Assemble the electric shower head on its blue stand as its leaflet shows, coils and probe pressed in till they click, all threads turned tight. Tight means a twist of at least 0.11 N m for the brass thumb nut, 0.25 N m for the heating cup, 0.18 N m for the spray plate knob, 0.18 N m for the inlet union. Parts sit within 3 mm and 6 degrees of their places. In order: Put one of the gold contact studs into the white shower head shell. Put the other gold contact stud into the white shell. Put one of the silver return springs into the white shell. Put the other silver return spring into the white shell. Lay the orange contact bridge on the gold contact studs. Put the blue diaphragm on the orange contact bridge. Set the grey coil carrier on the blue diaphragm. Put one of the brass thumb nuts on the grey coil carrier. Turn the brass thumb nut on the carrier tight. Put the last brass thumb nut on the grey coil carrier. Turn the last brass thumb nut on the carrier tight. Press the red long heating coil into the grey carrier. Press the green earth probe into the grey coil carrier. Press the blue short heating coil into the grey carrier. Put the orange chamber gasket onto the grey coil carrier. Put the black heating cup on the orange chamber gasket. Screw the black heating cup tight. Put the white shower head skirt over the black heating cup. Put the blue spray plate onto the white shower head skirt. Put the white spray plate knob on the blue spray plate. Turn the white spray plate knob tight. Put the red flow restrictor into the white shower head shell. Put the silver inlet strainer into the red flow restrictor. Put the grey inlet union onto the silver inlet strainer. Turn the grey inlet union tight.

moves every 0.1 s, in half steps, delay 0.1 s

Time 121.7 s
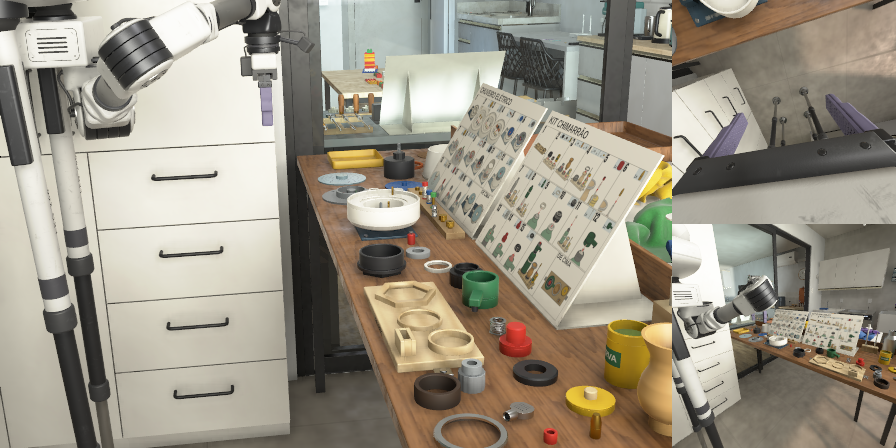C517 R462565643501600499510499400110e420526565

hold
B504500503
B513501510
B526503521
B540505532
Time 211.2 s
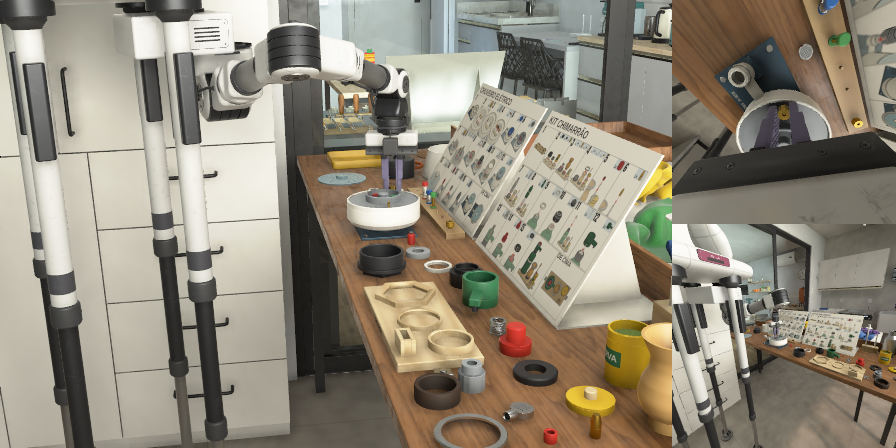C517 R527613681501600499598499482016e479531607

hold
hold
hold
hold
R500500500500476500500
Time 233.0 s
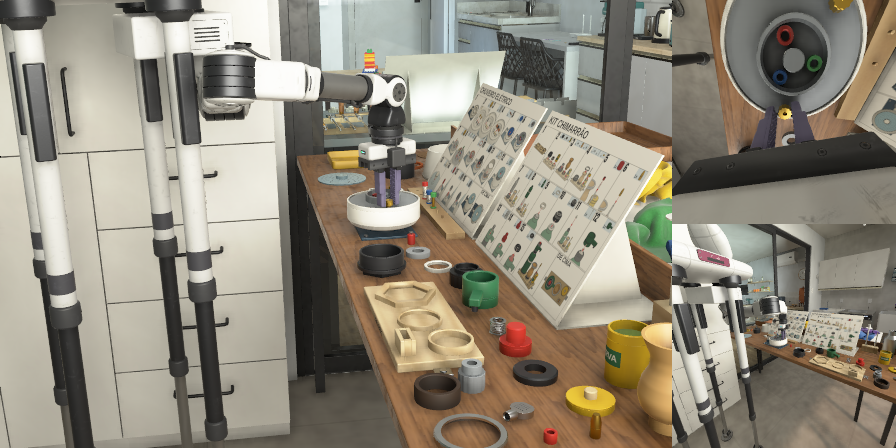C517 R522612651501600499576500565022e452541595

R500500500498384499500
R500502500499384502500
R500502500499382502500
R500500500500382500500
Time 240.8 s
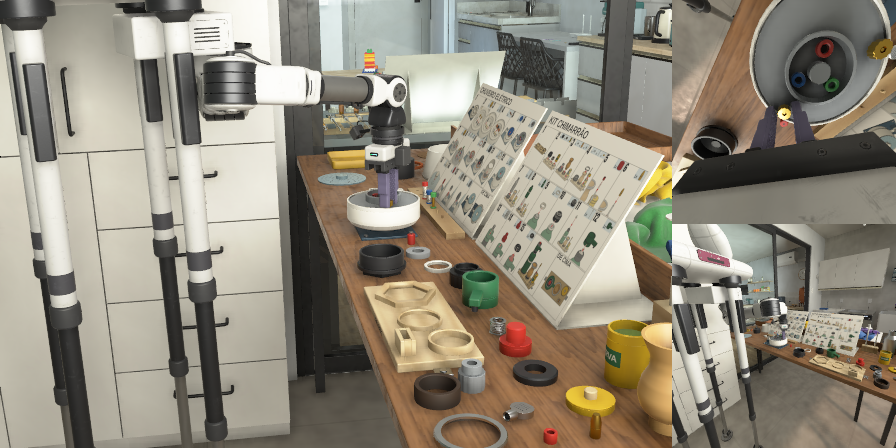C517 R522613651501600499534501594023e452543595

R500500500500384500500
R500500500500384500500
R500500500498382499500
R500500500498382499500
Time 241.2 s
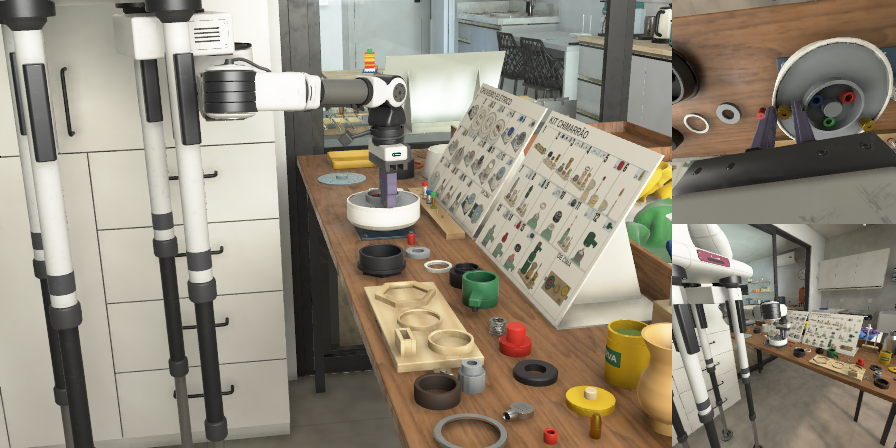C517 R522613650501600499454502589023e452546594

R500500500500384500500
R500500500499384502500e499518496
R500500500499384502500
R502502501498382499500
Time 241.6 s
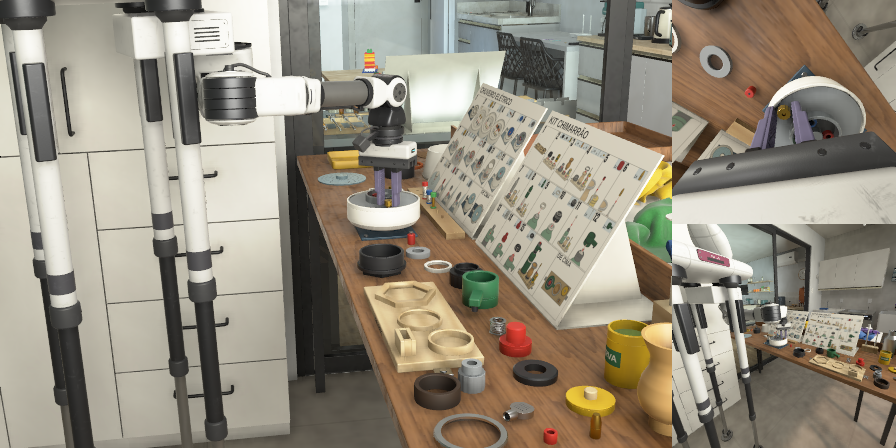C517 R522613651501600499404501527023e452549594

R500502500500382500500
R500500500500384500500
R500500500499384502500
R500500500498384499500
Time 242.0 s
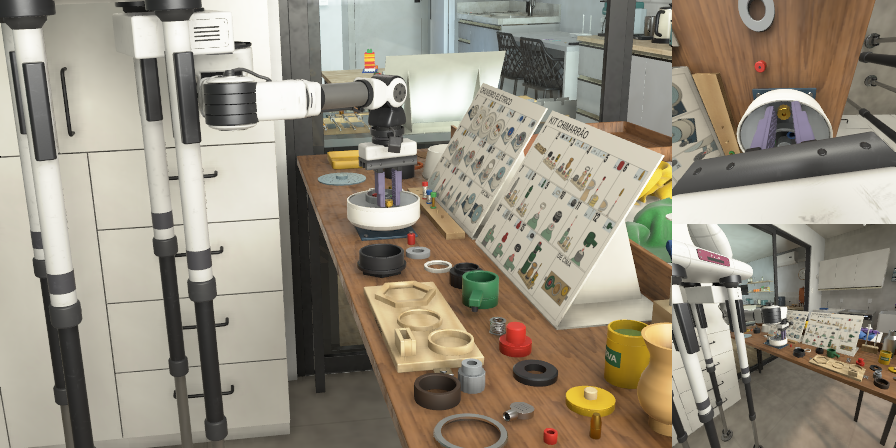C517 R522613650501600499414500448023e452550593

R499500502500384500500e502512501
R500500500500384500500
R500500500497382501500
R500498500498382499500
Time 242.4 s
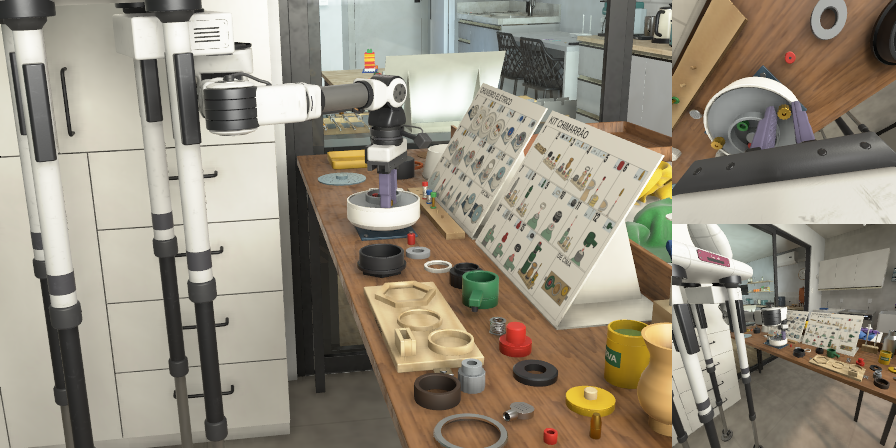C517 R522613650501600499479499402023e452552593

R500500500500386500500e502514501
R500500500500406500500
R500500500500430500500
R500500500498460499500
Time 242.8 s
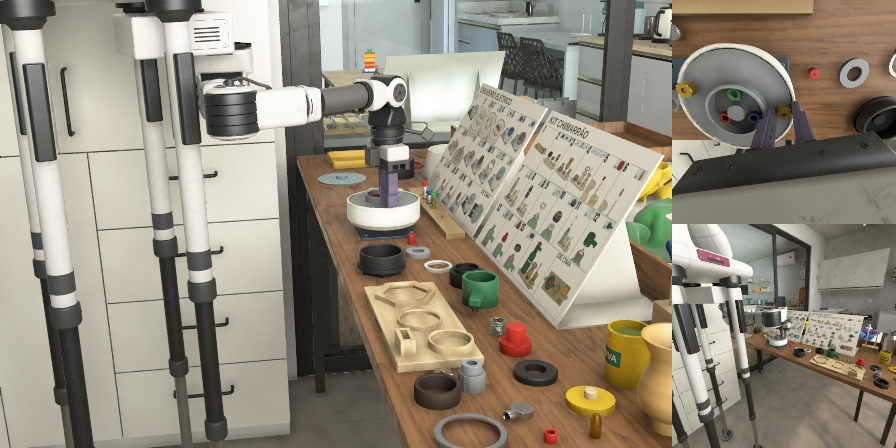C517 R522613651501600499545499411023e452554593

hold
hold
R500500500500500500486
hold
hold
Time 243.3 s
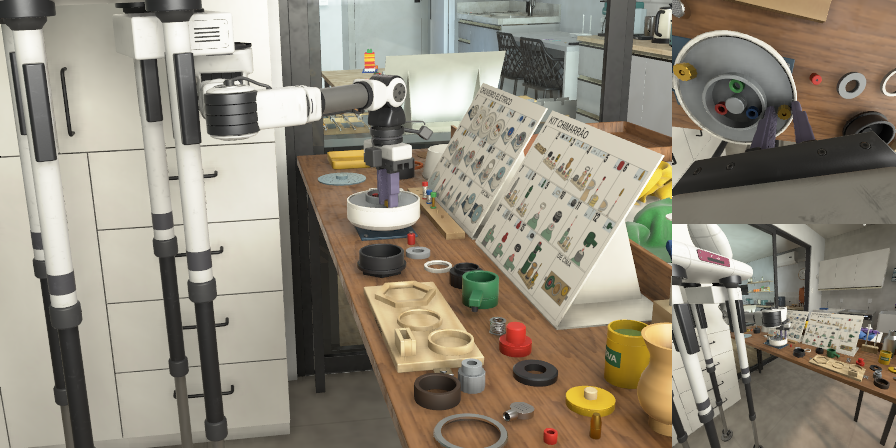C517 R522613651501600498551498414023e452554593

hold
hold
hold
R500500500502524501500
R500500500502552501500
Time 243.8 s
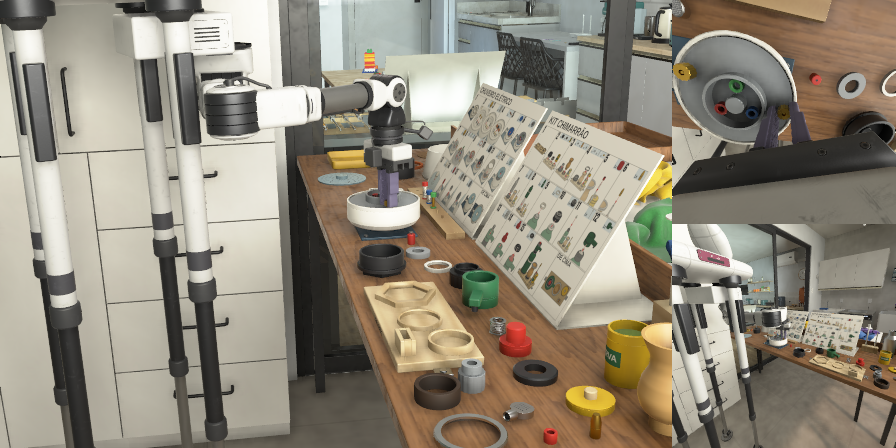C517 R522613650501600498550498413017e452554593

R500500500500582500500
R500500500500602500500
R500500500502614501500
R500500500502616501500
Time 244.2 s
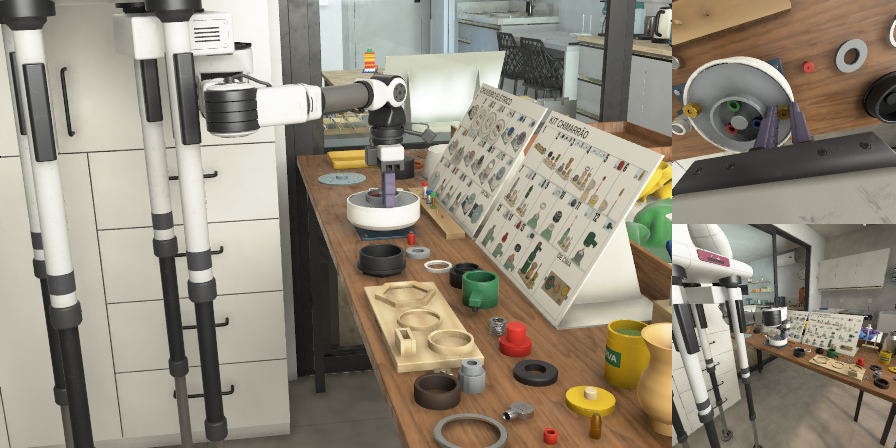C517 R522613650501600498482499402017e452552593

R500500500500618500500e500496500
R500500500501618498500
R500500500501618498500
R500500500501616498500
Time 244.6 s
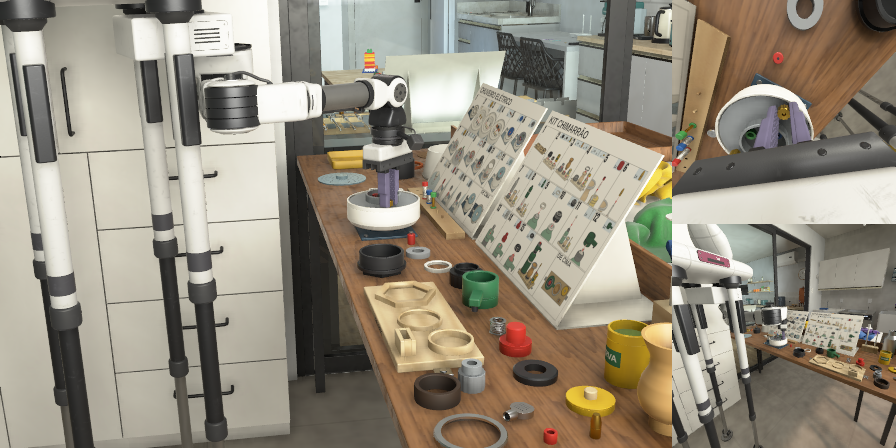C517 R522613650501600498421500438017e452551594

R500500500501616498500
R500500500501616498500
R500500500501616498500e498496499
R500500500501618498500
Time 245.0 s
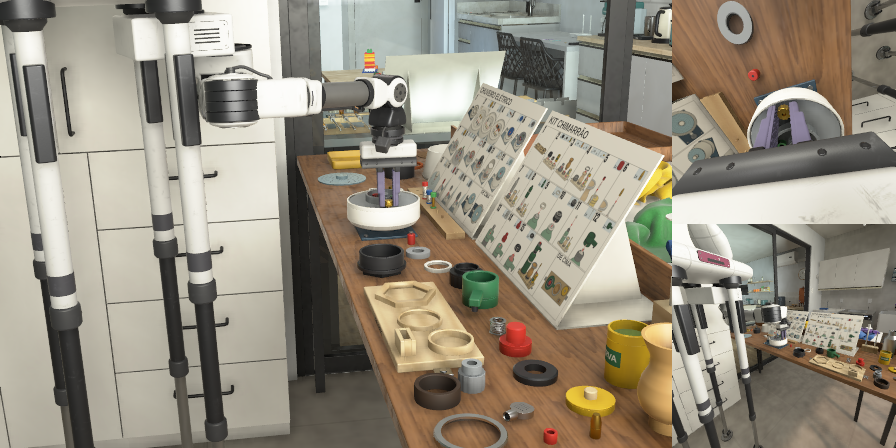C517 R522613651501600498401501515017e452548594

R500500500501618498500
R500500500501616498500
R500500500501616498500
R500500500501618498500
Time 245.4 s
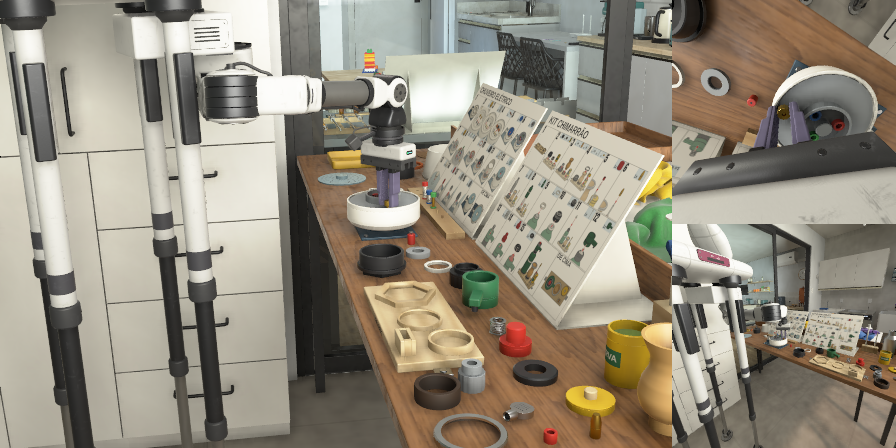C517 R522613651501600498444502583017e452546594

R500500500501618498500
R500500500500616500500
R500500500502616501500
R500500500502616501500e501490503
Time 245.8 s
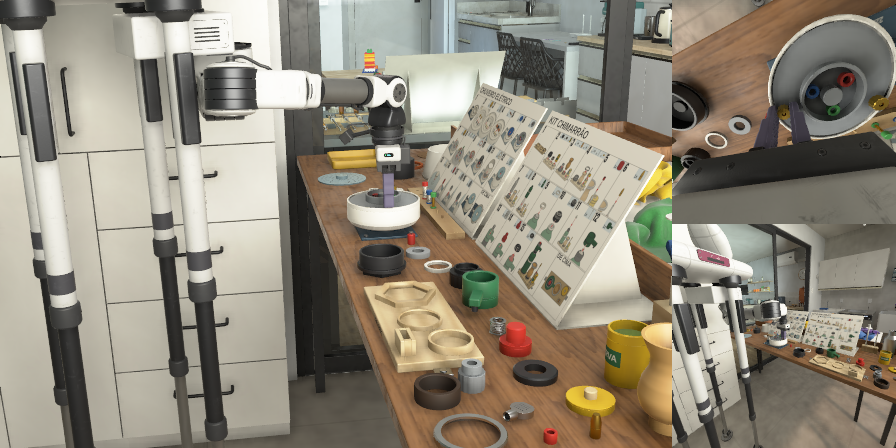C517 R522613651501600498522501598017e452543594

R500500500500618500500
R500500500500618500500
R500500500501618498500e496488501
R500500500501616498500
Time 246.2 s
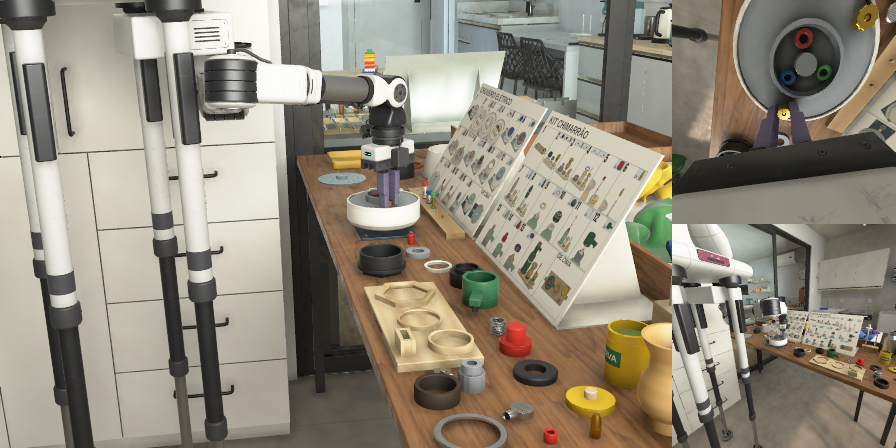C517 R522613651501600499587500550017e452540595

R500500500501616498500
R500500500500612500500
R500500500500596500500
R498500499500572500510
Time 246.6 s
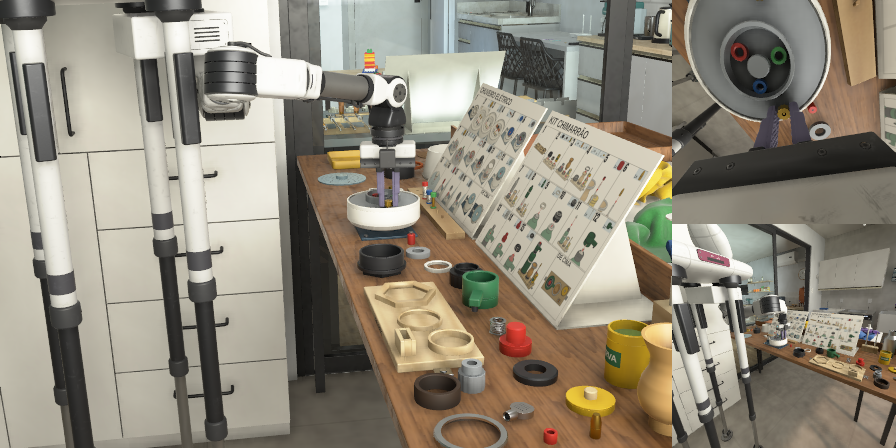C517 R522613651501600498596499473017e452537596

R498500499500540500505
hold
hold
hold
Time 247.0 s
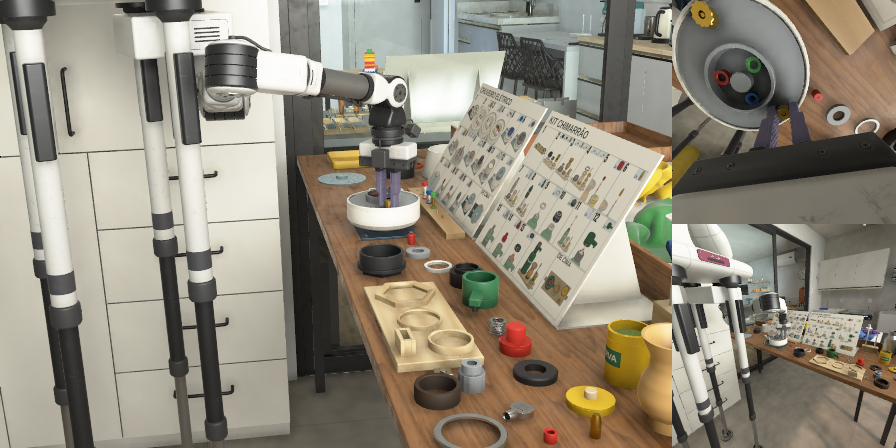C517 R522613651501600498587499450022e452536596

hold
hold
hold
R502500501500476500500
R502500501500450500500
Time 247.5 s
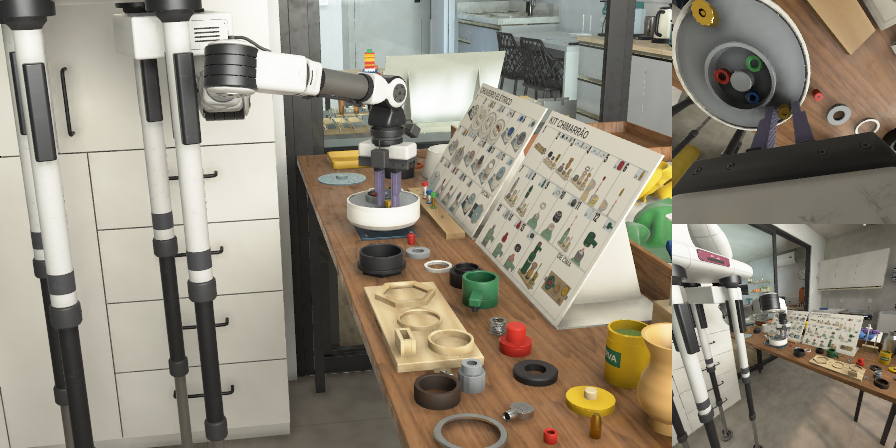C517 R522613651501600498587499451022e452536596

R500500500500418500500e498520495
R500500500500398500500
R500500500500386500500
R500500500500384500500
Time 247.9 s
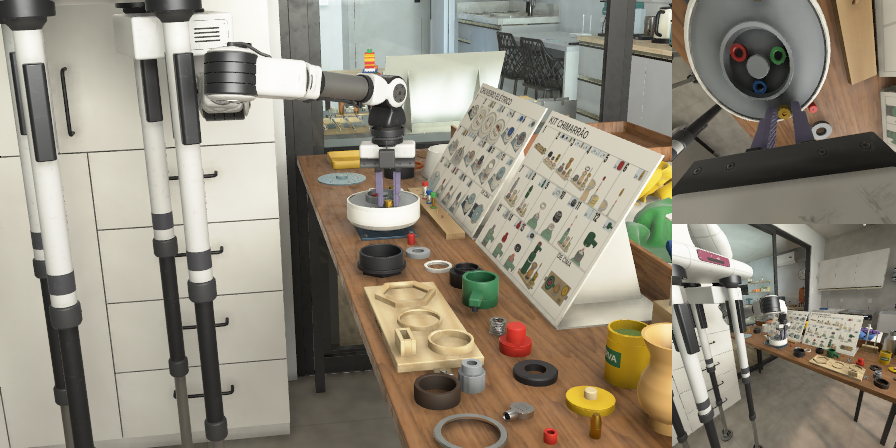C517 R522613651501600499600499509022e452540595

R500500500500382500500
R500500500500384500500
R500500500498384499500e499522496
R500500500498384499500
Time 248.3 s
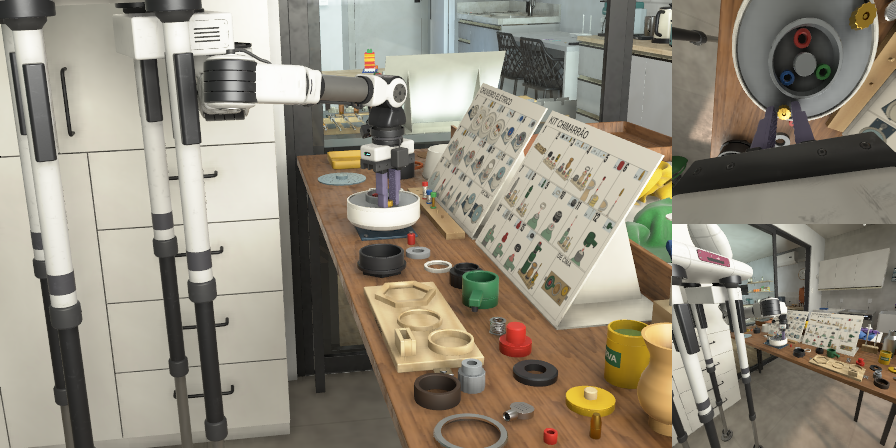C517 R522613651501600499561500579022e452543594

R500500500500382500500
R500500500499382502500
R500500500500384500500
R500500500500384500500
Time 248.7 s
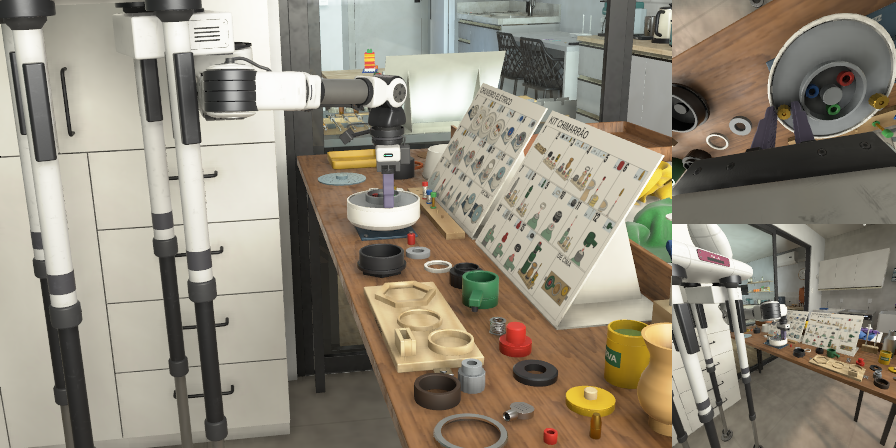C517 R522613651501600499483501599022e452546594

R500500500500384500500
R500500500498382499500
R500500500498382499500e499516497
R500500500500384500500
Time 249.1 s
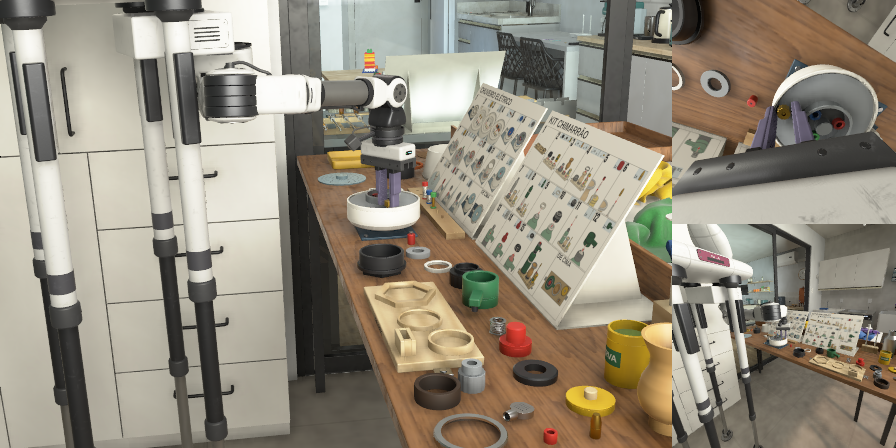C517 R522613651501600499416502555022e452548594

R500500500499384502500
R500500500500384500500
R500500500498382499500
R500500500500384500500
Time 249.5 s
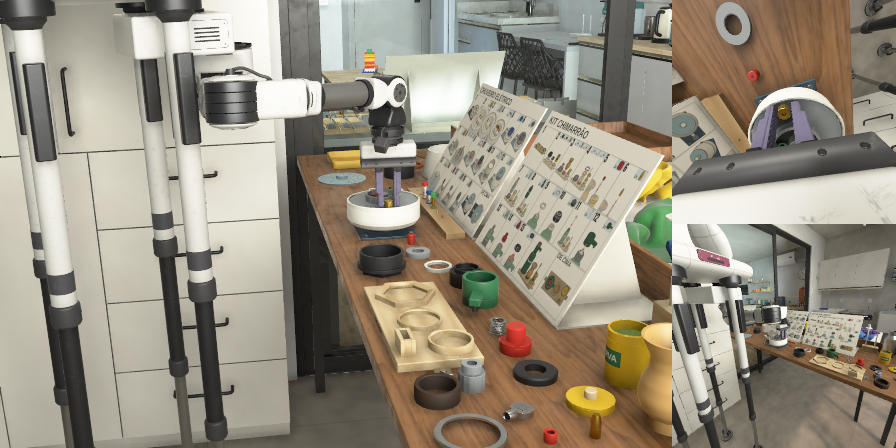C517 R522613651501600499403501477022e452550593

R500500500499384502500
R500502500499384502500e501512498
R500500500498382499500
R502500501498382499500
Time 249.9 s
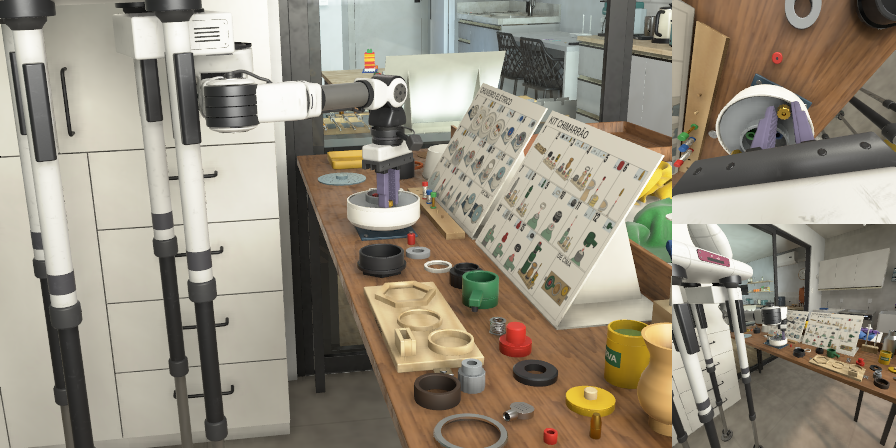C517 R522613651501600499451499413022e452552593

R500500500500384500500
R500500500499388502500
R500500500500406500500
R500500500498428499500e502508501
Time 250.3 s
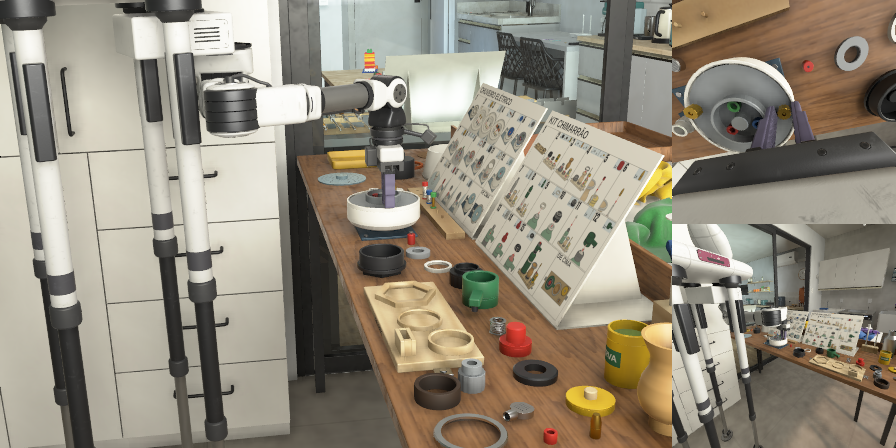C517 R522613651501600499528499404022e452553593

R500500500500460500500
R500500500500484500500
hold
R500500500500500500487
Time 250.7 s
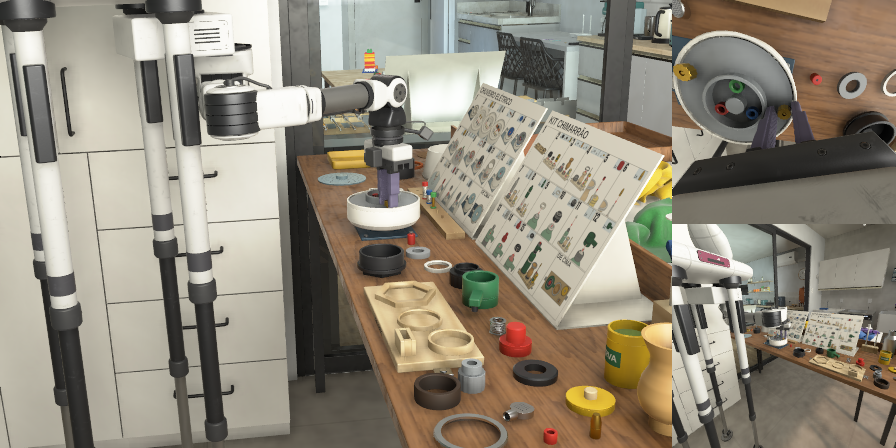C517 R522613651501600499551498414022e452554593

hold
hold
hold
hold
hold
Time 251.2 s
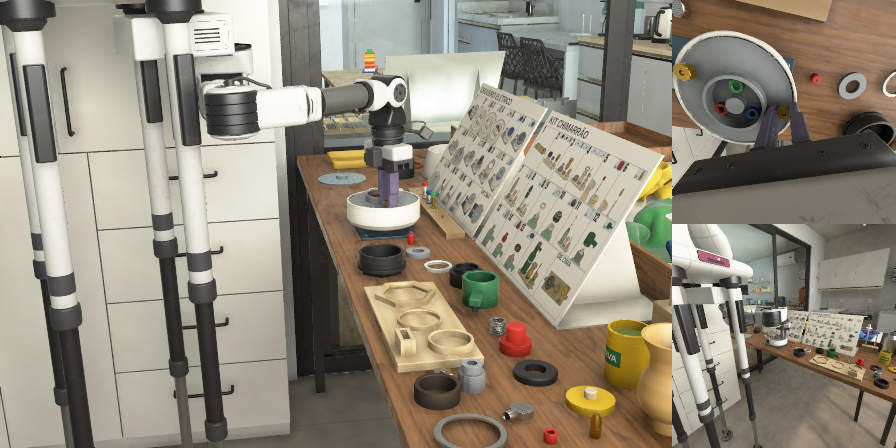C517 R522613651501600499551499414016e452554593

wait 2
R500500500500522500500
R500500500500548500500
R500500500500578500500
R500500500500600500500
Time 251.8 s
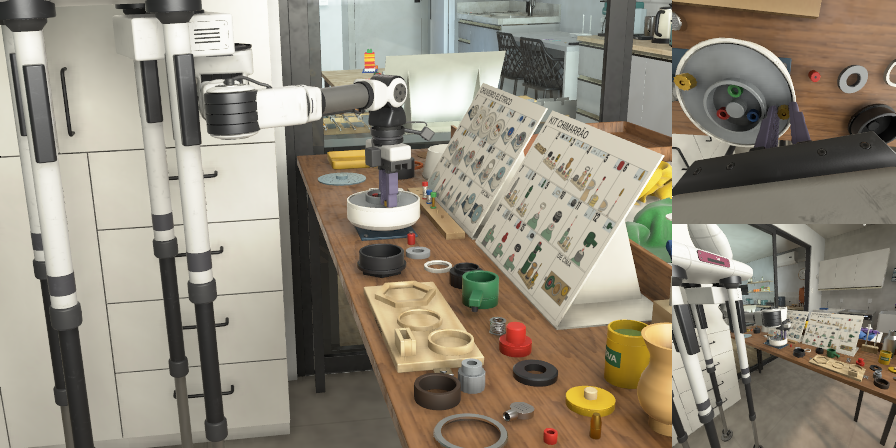C517 R522613651501600499531498405016e452553593

R500500500500610500500
R500500500500612500500e502498501
R500500500501614498500
R500500500501614498500
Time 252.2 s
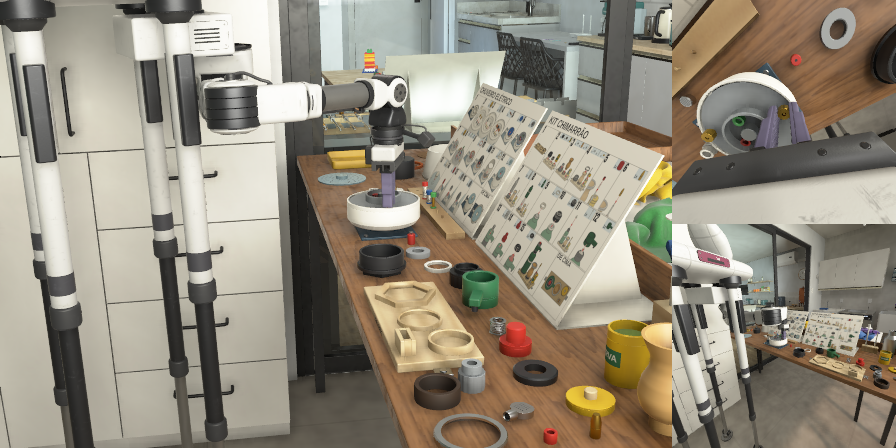C517 R522613650501600498456499410016e452552593

R500500500501612498500
R500500500503612499500
R499500502503614499500
R500500500503614499500
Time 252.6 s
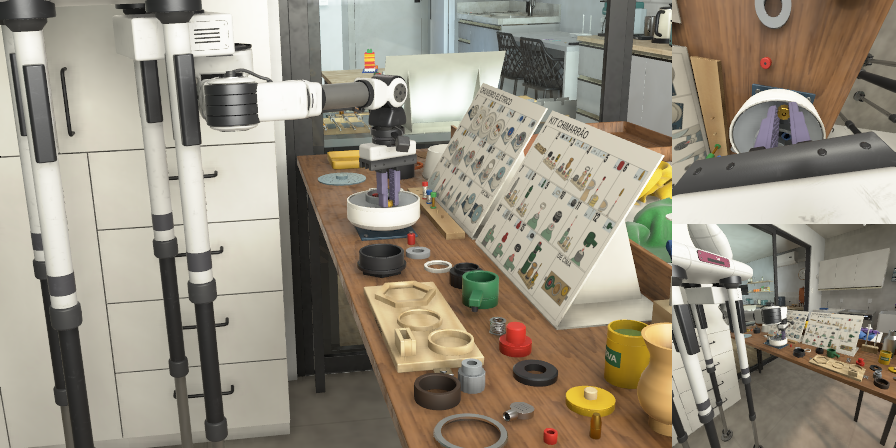C517 R522613650501600499405500468016e452550594

R500500500500614500500e502494501
R500500500500612500500
R500500500501612498500
R500500500501614498500
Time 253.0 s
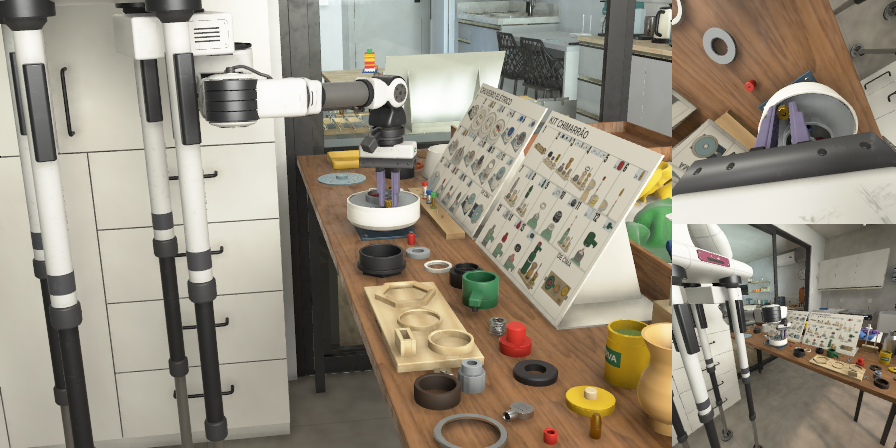C517 R522613650501600498411501545016e452548594

R500500500501614498500
R500500500500614500500
R500500500501612498500e501496503
R500502500501612498500
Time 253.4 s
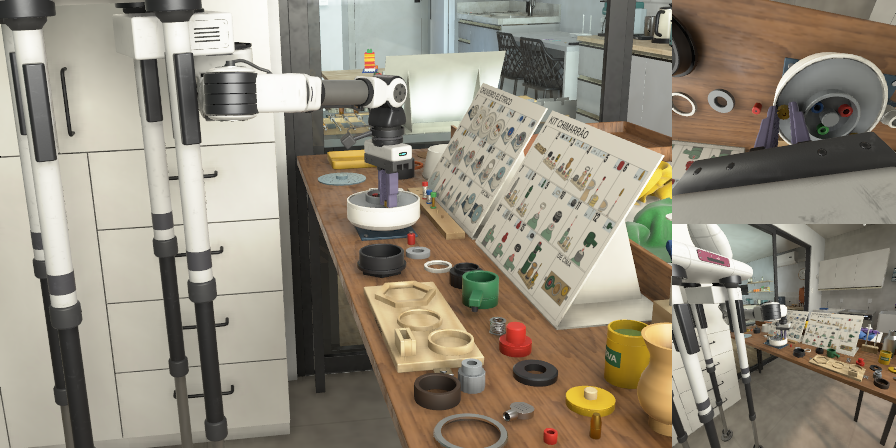C517 R522613651501600498470502595016e452546594

R500500500501614498500
R500500500502614501500
R500502500502614501500
R500502500500610500500
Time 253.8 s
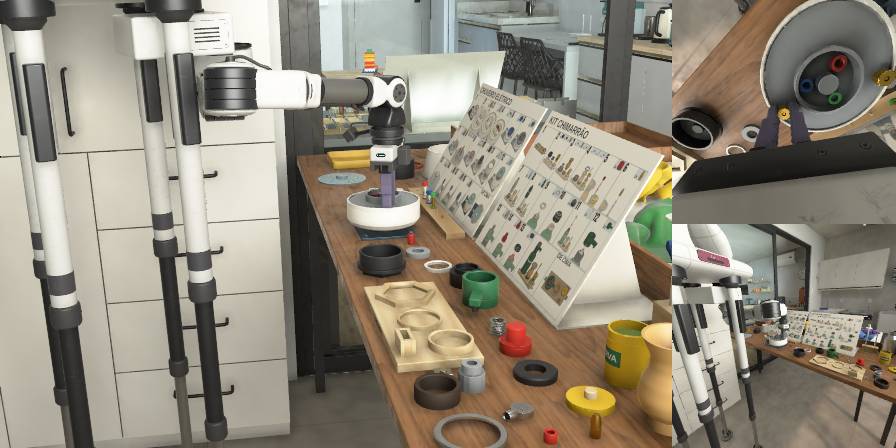C517 R522613651501600499547501588016e452543594

R500502500500598500500
R500502500500584500500
R500500500500566500500
R501500498500552500500e500498500
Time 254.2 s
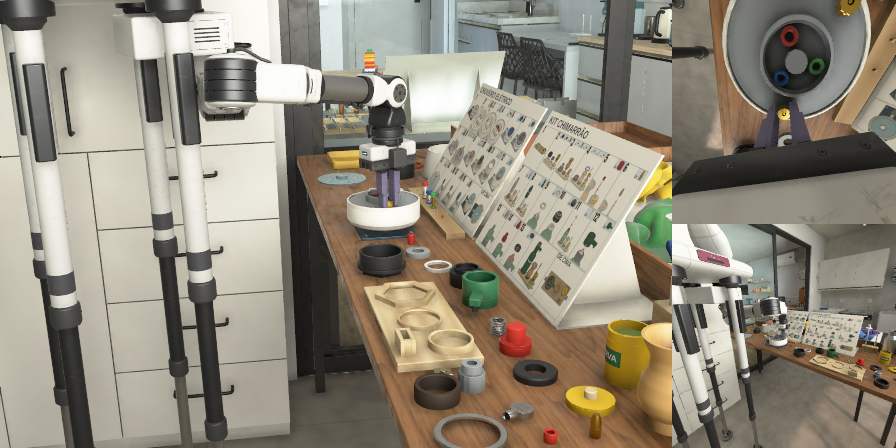C517 R522613651501600499591500542016e452540595

R500500500500540500500
R500500500500530500500
R500500500500518500500
hold
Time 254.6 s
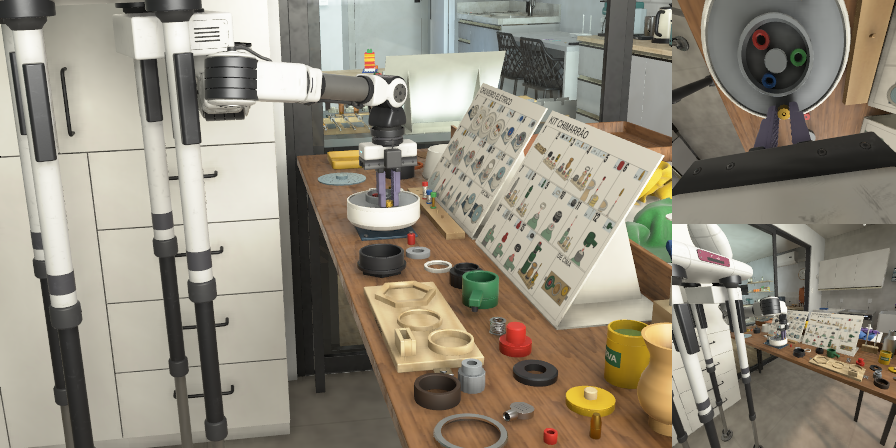C517 R522613651501600498598500519017e452540595

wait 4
R499500497
hold
hold
R499500497500528500500
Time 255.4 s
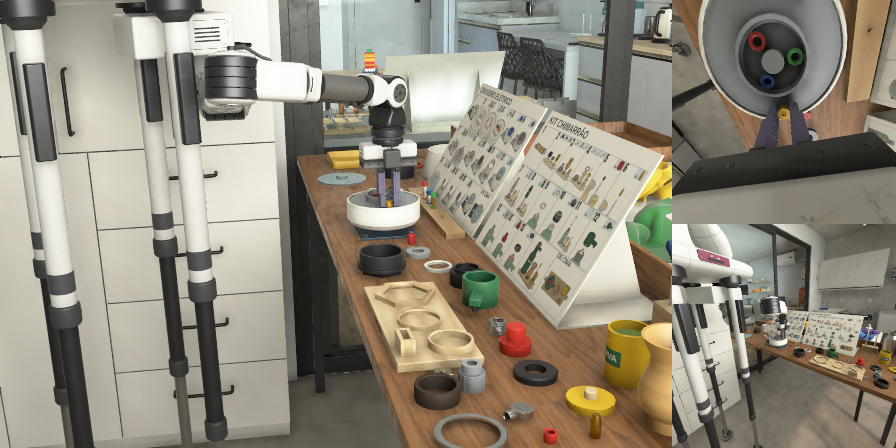C517 R522613651501600499598500517017e452540595

R499500497500552500500
R498500499500544500500
hold
R498500499500504500500
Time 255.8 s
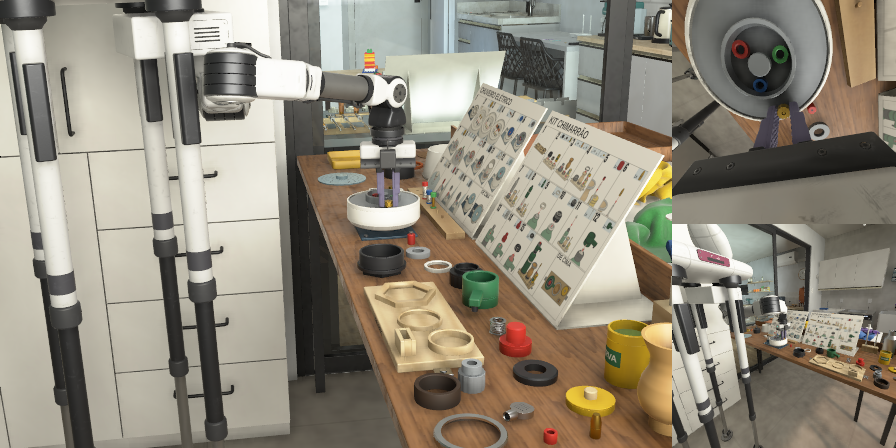C517 R522613650501600499600499493017e452539595

hold
R498500499500504500500
R498500499500516500500
R498500499500528500500
R500500500500522500500
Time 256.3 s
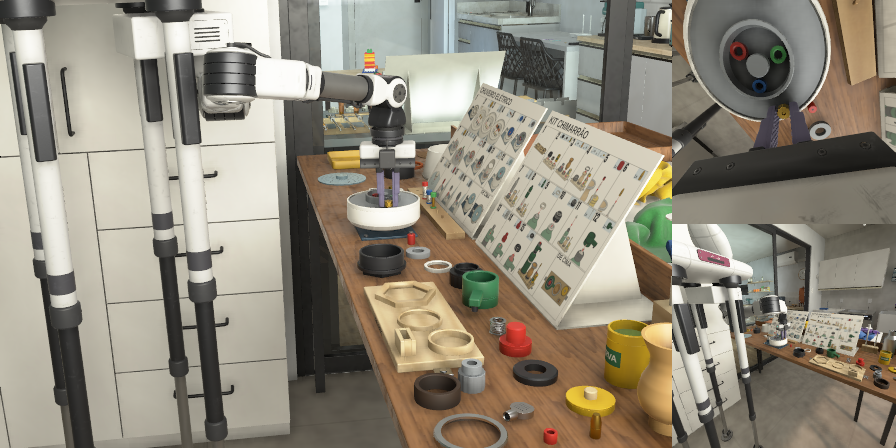C517 R522613650501600499599499486017e452538595

R499500502500510500500
hold
hold
R500500500500536500500
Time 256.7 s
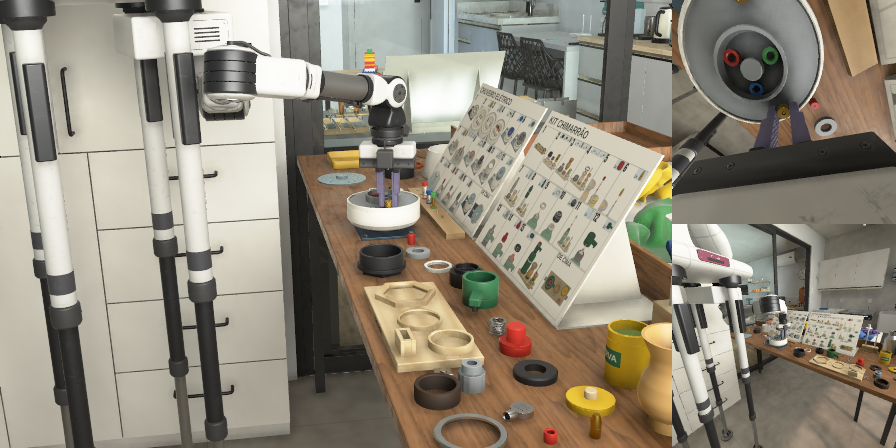C517 R522613650501600498598499479017e452538596

R500500500500564500500
R500500500500554500500e498498499
hold
hold
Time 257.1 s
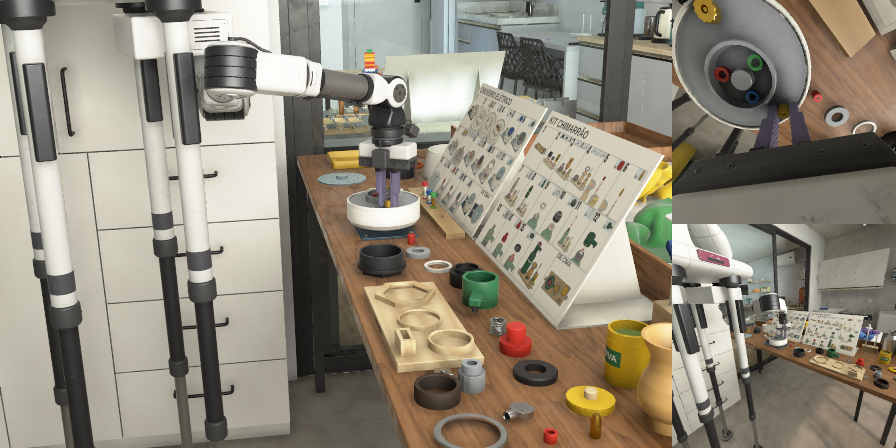C517 R522613650501600498587498450016e452537596

hold
R500500500500502500510
R500500500500502500509
hold
hold
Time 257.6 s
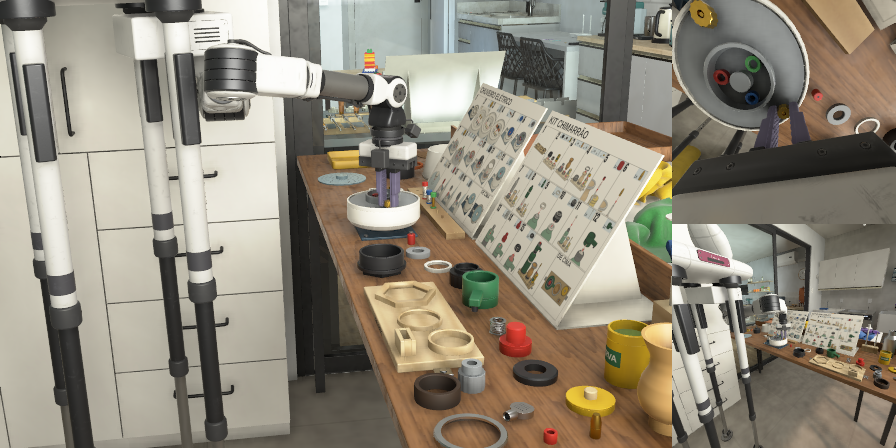C517 R522613650501600498586498450026e452537596

hold
hold
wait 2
R501482503
R505466510500496500500
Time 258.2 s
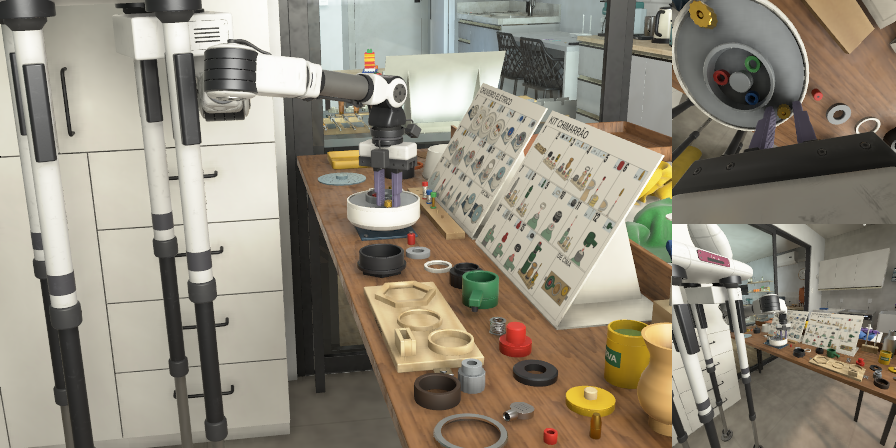C517 R522613650501600498586498449025e452537596

R517464542500484500500
R531476574500470500500
R542490599500462500500
R546498605500460500500
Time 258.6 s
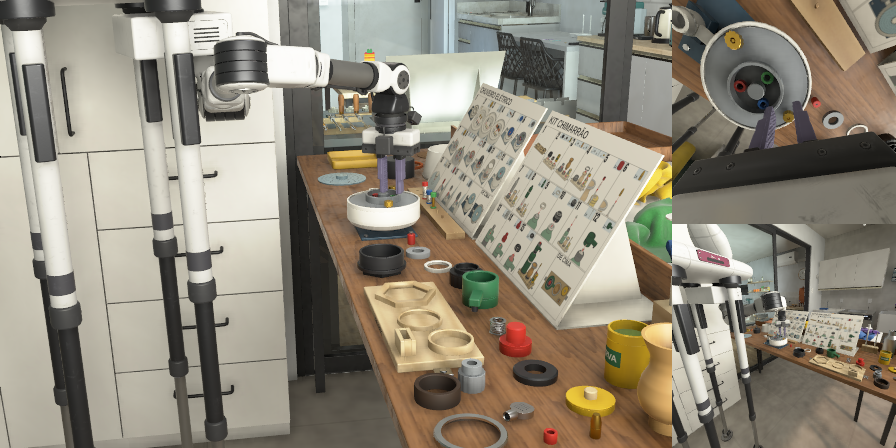C517 R527607661501600498592498462025e465534600

R545502607502458501500
R545504607502460501500
R545508607500460500500
R545510607501460498500
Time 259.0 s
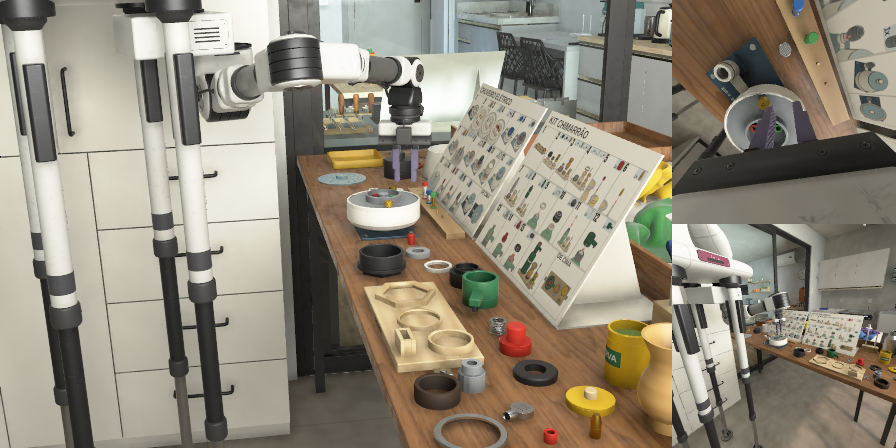C517 R536607683501600499599499489025e487536611

R545512607501458498500
R544512604501460498500
R540516592500464500500
R533520575500470500500e557526560
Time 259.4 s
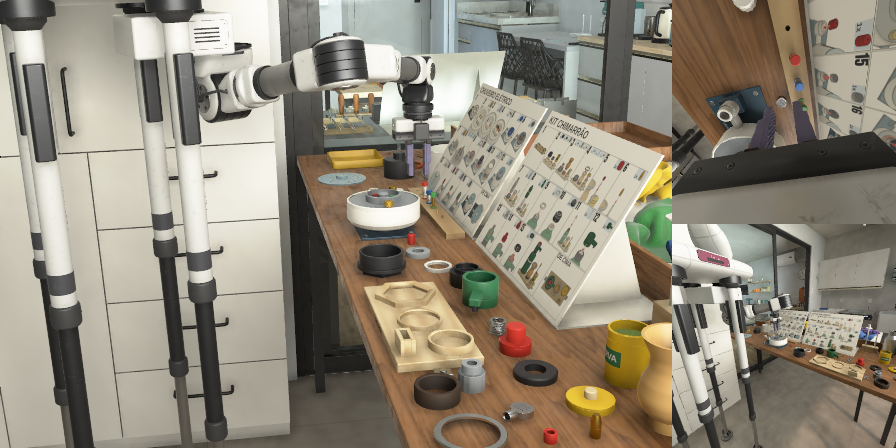C517 R545609705501600499598499518025e505539627

R520518547501482498500
R509516522503492499500
R502510505
hold
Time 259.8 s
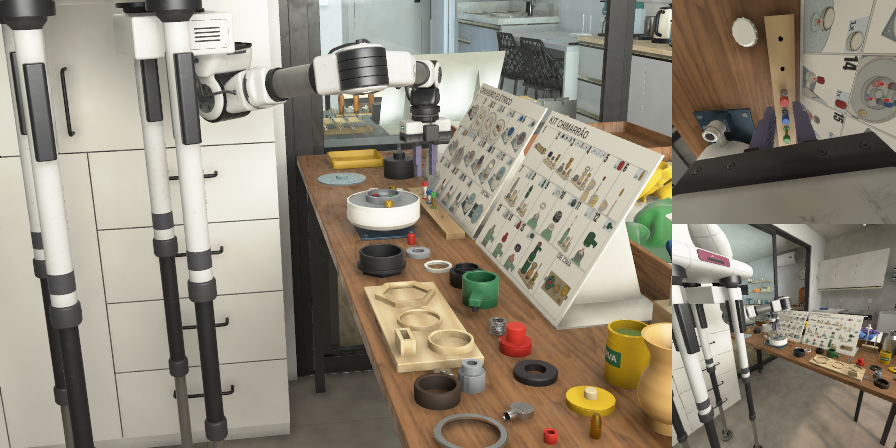C517 R548613713501600500596499529025e509542632

hold
hold
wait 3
R499514502
R499528502
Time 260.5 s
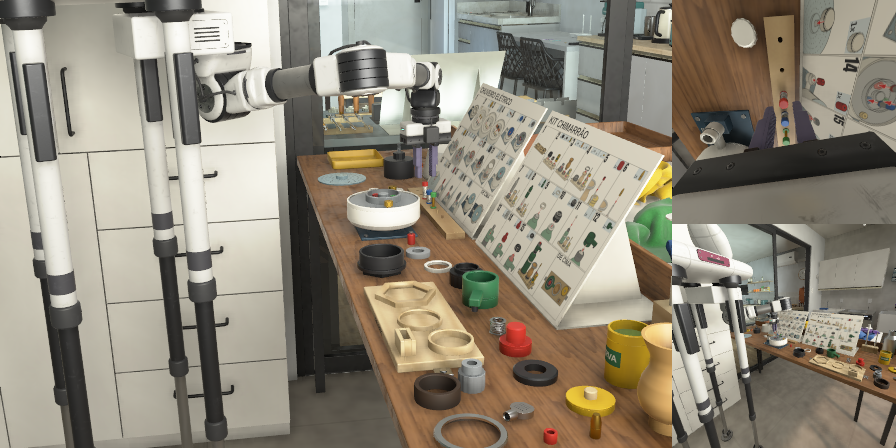C517 R548613713501600500596499529025e509543632

R499532502
R499524502
hold
R500504500
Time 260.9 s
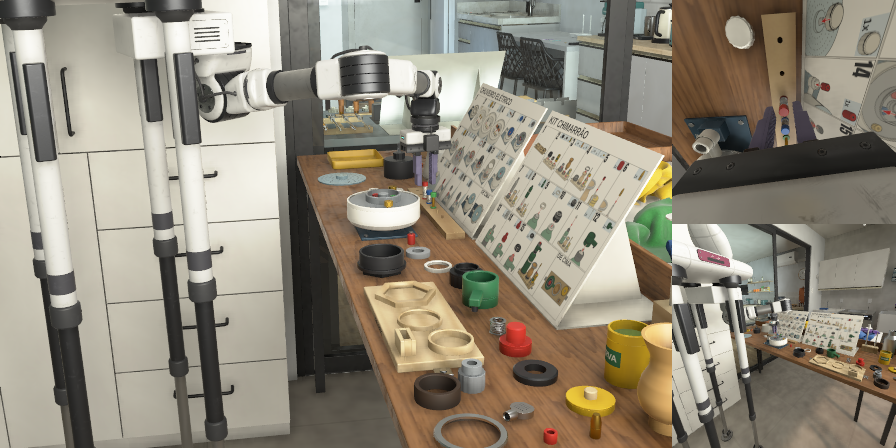C517 R548619714501600500596499529025e510545632

R500500500
R500500500499500502482
hold
hold
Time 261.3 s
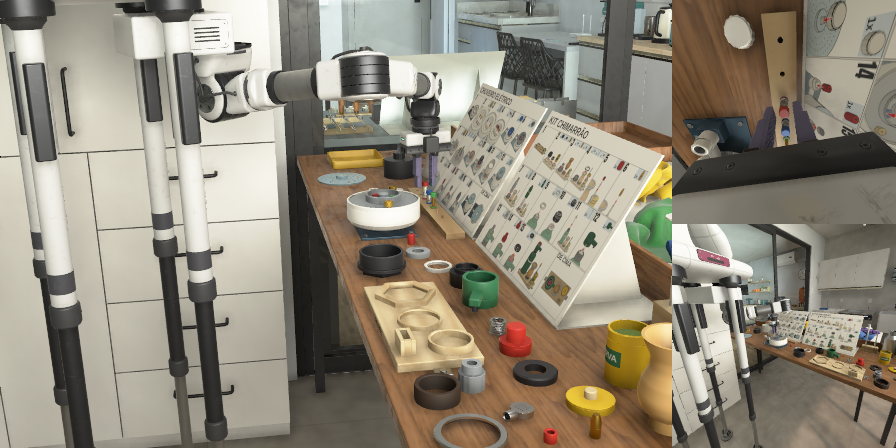C517 R548619714500600500596500529025e510545632

hold
hold
hold
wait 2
R501486498
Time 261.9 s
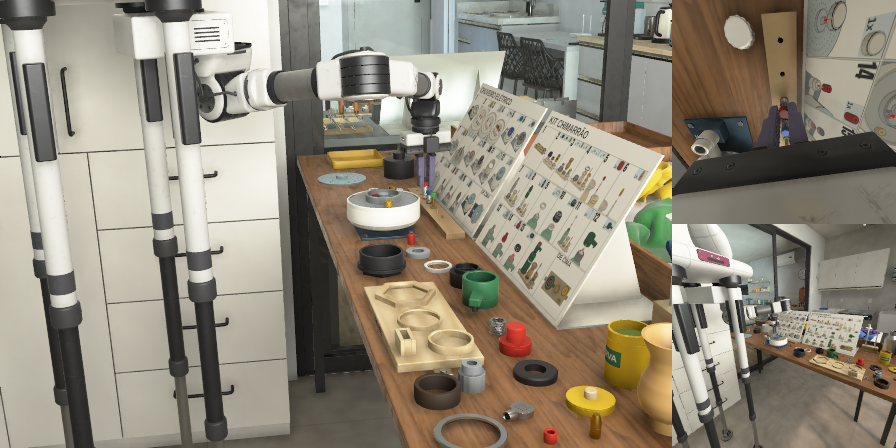C517 R548619714500600500596500529013e510545632

R498470495500498500500
R483454477500494500500
R466448457500490500500
R454448437500486500500
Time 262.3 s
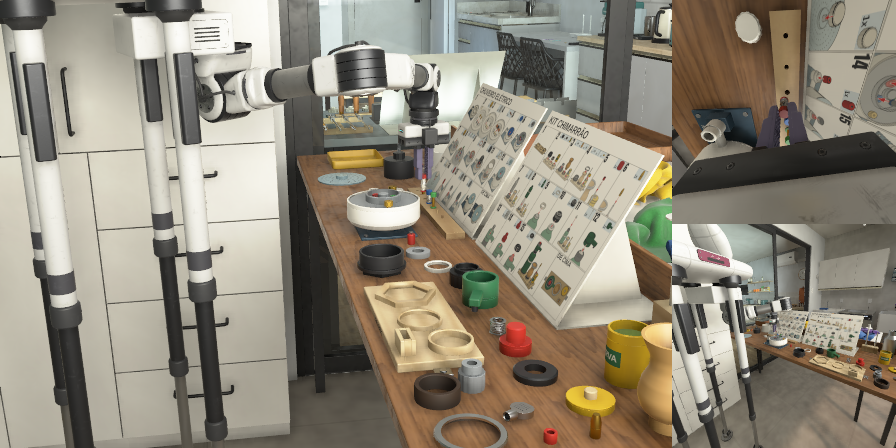C517 R545611709501600500594499533013e506541628

R447452428500484500500
R444456423500482500500e424484431
R444456423499482502500
R443460421497482501500
